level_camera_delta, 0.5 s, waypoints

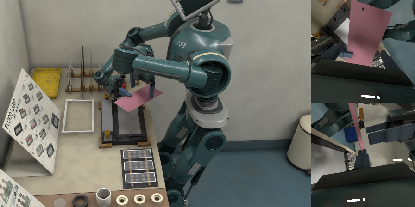R -62 969 1371, 73 0 -69, 1 -100 0, 0. L -4 936 1375, 0 100 0, 73 0 -68, 110. Base. Camera 1124, 4 59 81, 100 -7 0

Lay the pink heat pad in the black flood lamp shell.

R500500500500500500501 L500525501500500500500 B500500500
